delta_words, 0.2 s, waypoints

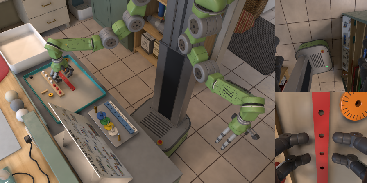R -427 1125 1023, 0 100 0, 76 0 65, 32, tips 19 -24 131, 18 24 131, -18 24 130, -18 -24 131. L 466 1010 562, 0 100 0, -86 0 -51, 126, tips 18 74 147, 18 -74 147, -18 -74 147, -18 74 147. Base. Camera 1135, 2 77 63, 100 -2 0

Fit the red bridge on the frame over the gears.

R right 1 down 7 away 1 tipaway 0 close 1t500500500i500500500m500500500r500500500 L right 0
